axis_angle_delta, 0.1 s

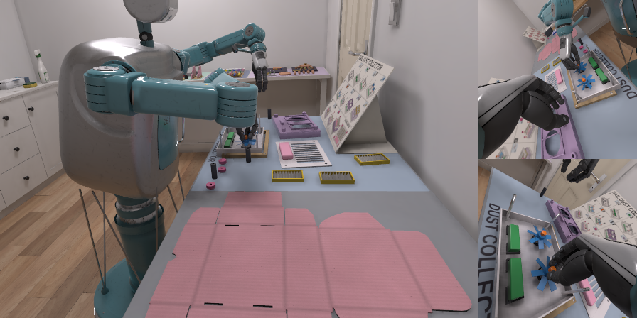R 390 97 53, 0 0 -100, 70 72 0, 9, tips 15 33 125, 24 56 126, 6 59 126. L 431 335 168, 0 0 -100, -34 94 0, 22, tips 15 -28 125, 24 -66 126, 7 -66 125. Base. Camera 513 -970 418, -13 91 -39, 99 11 -6

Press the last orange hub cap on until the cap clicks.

right position: 0.0 0.0 -0.1; rotation: -0.57 0.82 0.00 0.1; gripper: 1.4; thumb: 0.0 -0.1 0.0; index: 0.0 0.3 0.0; middle: 0.0 0.4 0.0
left position: 0.0 0.0 0.0; gripper: 2.3; thumb: 0.0 0.0 0.0; index: 0.0 0.0 0.0; middle: 0.0 0.0 0.0
base: 0.0 0.0 0.0
